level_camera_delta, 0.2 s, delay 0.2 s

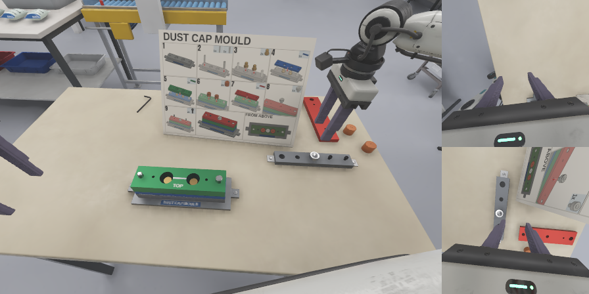R 288 381 381, 0 100 0, 6 0 100, 56. L -389 335 169, 0 100 0, 6 0 100, 70. Base. Camera 467, 0 77 63, 100 0 0

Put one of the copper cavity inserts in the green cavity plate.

R599510544500500499500 L500500500500500500500 B500500500
